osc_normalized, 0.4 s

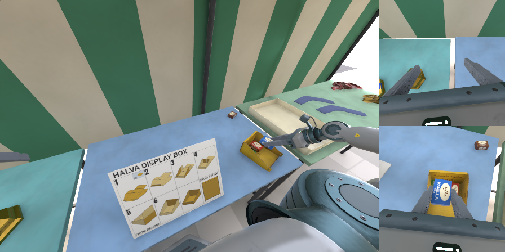R 330 -637 141, 62 18 -77, 18 -98 -8, 50. L 584 403 313, 64 7 -76, 11 -99 0, 128. Base. Head -27 42. Camera 127 -39 669, 66 -34 -67, -46 -89 0

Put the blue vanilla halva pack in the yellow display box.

[-0.099, -0.017, -0.020, -0.002, -0.004, 0.042, 0.30, -0.003, 0.000, 0.001, 0.000, 0.000, 0.000, -1.00, 0.000, 0.000, 0.000, 0.000, 0.000]
